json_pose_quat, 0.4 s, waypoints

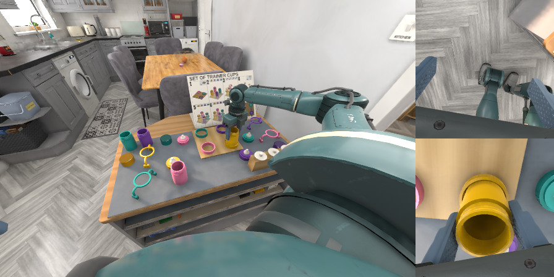R 428 -471 83, 0 0 -100, -4 -100 0, 56. L 419 278 199, -1 1 -100, 11 -99 -1, 110. Base. Head -38 41. Camera 95 -52 514, 59 -47 -66, -62 -78 0
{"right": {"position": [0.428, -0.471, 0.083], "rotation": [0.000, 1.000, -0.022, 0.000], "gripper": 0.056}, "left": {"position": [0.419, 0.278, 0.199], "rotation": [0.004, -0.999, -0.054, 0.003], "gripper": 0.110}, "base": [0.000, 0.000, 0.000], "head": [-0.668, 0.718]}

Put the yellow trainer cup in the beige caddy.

{"right": {"position": [0.428, -0.471, 0.076], "rotation": [0.001, 1.000, -0.022, 0.000], "gripper": 0.045}, "head": [-0.666, 0.718]}
